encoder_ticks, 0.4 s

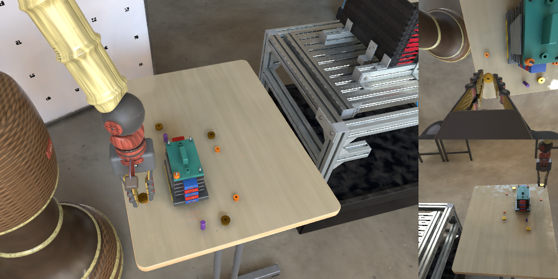R joints 28 16 44 98 0 22 -117, 449 -217 809, 0 0 -100, 100 -2 0, 23. Torso joints 238. Camera 512 -713 1538, 14 66 -74, 98 -20 1
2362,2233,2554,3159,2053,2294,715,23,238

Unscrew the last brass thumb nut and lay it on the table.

2362,2325,2593,3104,2060,2212,878,18,238
